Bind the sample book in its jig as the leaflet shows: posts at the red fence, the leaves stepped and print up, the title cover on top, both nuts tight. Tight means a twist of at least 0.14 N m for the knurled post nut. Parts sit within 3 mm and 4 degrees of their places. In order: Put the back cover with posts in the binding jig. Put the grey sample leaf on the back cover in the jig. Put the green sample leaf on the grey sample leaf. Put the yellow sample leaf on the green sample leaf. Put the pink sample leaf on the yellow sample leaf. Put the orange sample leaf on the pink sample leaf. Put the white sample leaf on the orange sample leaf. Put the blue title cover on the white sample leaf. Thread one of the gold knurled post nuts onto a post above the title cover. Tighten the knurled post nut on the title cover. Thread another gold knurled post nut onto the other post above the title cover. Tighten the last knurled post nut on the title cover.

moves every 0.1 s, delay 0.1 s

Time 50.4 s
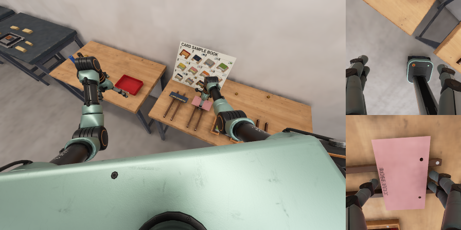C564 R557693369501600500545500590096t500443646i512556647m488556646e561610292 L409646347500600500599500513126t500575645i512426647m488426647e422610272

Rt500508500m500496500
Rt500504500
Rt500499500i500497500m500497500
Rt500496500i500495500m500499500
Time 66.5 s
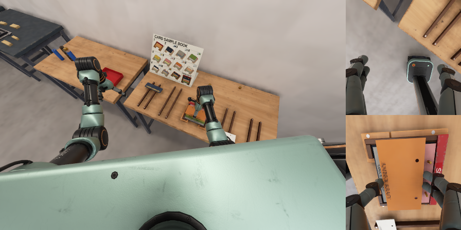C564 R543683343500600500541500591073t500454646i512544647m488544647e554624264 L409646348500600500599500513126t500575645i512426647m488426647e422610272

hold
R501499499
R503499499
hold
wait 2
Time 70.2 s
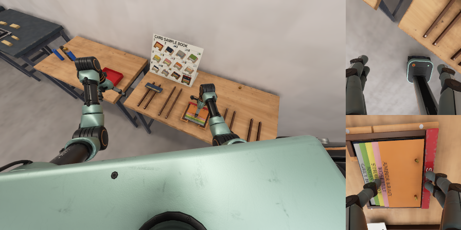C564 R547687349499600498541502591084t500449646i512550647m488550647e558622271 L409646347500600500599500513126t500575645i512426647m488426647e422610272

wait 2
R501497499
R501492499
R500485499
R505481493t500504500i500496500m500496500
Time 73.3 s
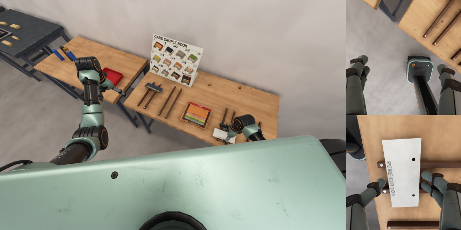C564 R590691303500600500536500593068t500457646i512542647m488542647e607610228 L409646348500600500599500513126t500575645i512426647m488426647e422610273

hold
hold
Rt500504500i500496500m500496500
Rt500507500i500494500m500494500
Rt500504500i500497500m500497500
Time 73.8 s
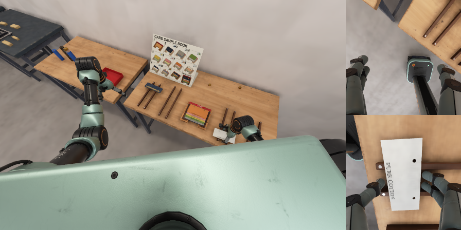C564 R589693303500600501536499593069t500456646i512542647m488542647e606611228 L409646348500600500599500513126t500575645i512426647m488426647e422610273

R500499499t500502500i500497500m500497500
Rt500500499i500495500m500495500
hold
Rt500503500i500499500m500499500
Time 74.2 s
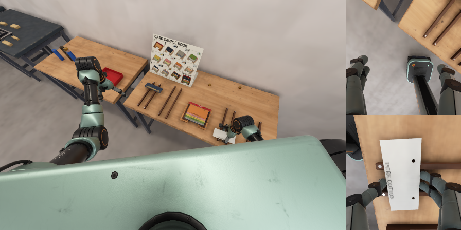C564 R589693303500600501536499593061t500459645i512538647m488538647e606611228 L409646348500600500599500513126t500575645i512426647m488426647e422610273

Rt500508500i500499500m500499500
R500498499
R500493499i500497499m500496499
R499487500i500495499
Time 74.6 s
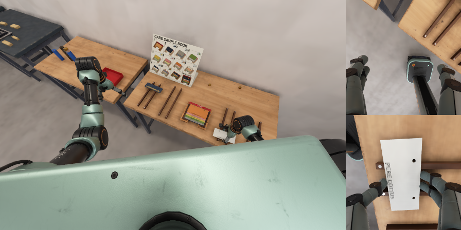C564 R590692303500600501536499593060t500462645i512539647m488539647e606610228 L409646348500600500599500513126t500575645i512426647m488426647e422610273

R496478503m500495499
R490473507500501500500
R480480517
R470491526499501500500
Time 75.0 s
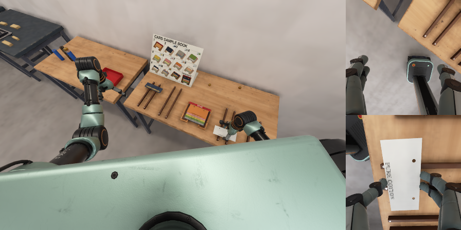C564 R587684305500600501537499593060t500461646i512538646m488538647e609608230 L409646348500600500599500513126t500575645i512426647m488426647e422610273

R466497531499501500500
R465499531
R465500530500501500500
R466500529
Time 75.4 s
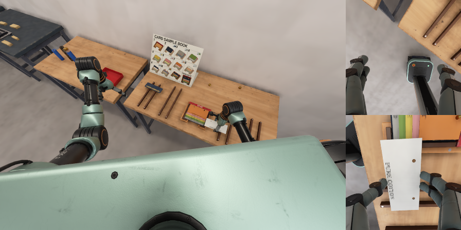C564 R572682319500600500538500592060t500461646i512538646m488538647e590621239 L409646348500600500599500513126t500575645i512426647m488426647e422610272

R466500530500501500500
R467501529
R466501530500501500500
R467500530
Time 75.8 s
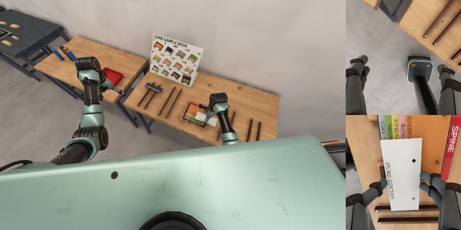C564 R557683332500600499540501592060t500461646i512538646m488538647e570626252 L409646348500600500599500513126t500575645i512426647m488426647e422610273

R472499525501501500500
R477499520
R486500512
R491499507
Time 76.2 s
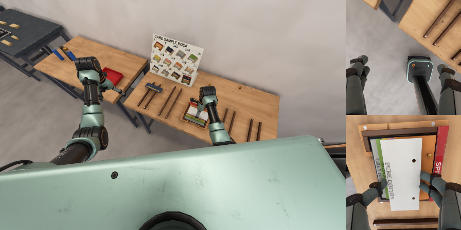C564 R545683343500600500541500591060t500461646i512538646m488538647e557624263 L409646347500600500599500513126t500575645i512426647m488426647e423610272

R497499502
hold
hold
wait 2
R504500504t500508499i500493500m500493500
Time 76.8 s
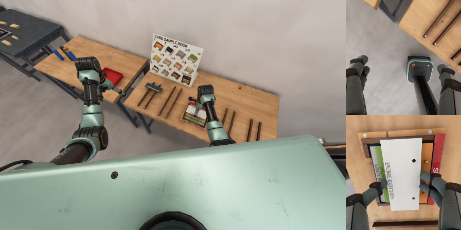C564 R543683344500600500541500591060t500461646i512538646m488538647e555624265 L409646347500600500599500513126t500575645i512426647m488426647e422610272

R508500509t500509498i500493499m500493499
R509501510t500510498i500492499m500492499
R508501508
R506501506t500510499
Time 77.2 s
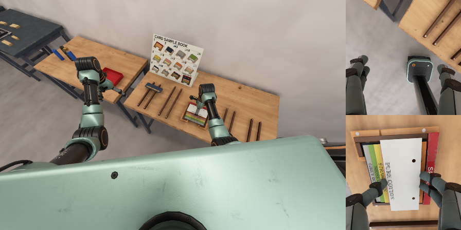C564 R546684347500600500541500591059t500462645i512538646m488538647e557623268 L409646348500600500599500513126t500575645i512426647m488426647e422610272

R505501504
R503502502
R501503500
R500502499499500500500
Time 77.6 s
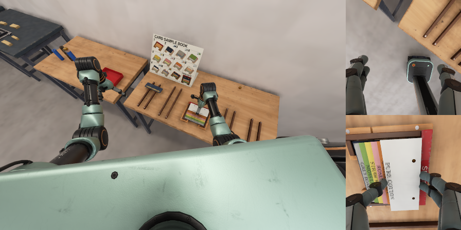C564 R548685350500600500541500591059t500462645i512538646m488538647e558622270 L409646347500600500599500513126t500575645i512426647m488426647e422610272

R500502499
R500501500499500500500
R500501500498500501500
hold
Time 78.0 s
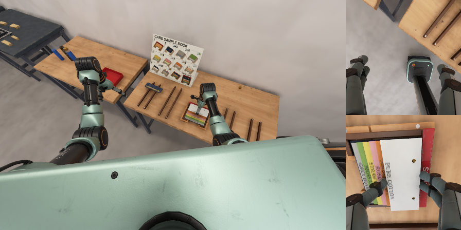C564 R548686350500600498541502591059t500462645i512538646m488538647e558622272 L409646347500600500599500513126t500575645i512426647m488426647e422610272

R501500499498500501500
hold
hold
hold
